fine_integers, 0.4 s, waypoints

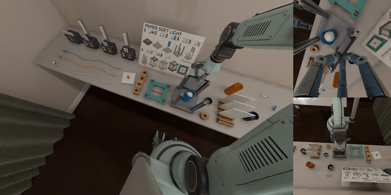R 430 62 211, -4 0 -100, 100 2 -4, 1, tips 0 -10 147, 6 5 146, -6 5 146. Base. Camera 25 231 702, 34 13 -93, 37 -93 0
42955,6167,21120,-21805,-22160,418,94,0,-1010,14691,604,482,14557,-581,486,14590,0,0,0

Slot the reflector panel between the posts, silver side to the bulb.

43054,6189,18301,-21821,-22181,365,0,0,-311,14291,4,-18,14057,19,-14,14090,2,1,2
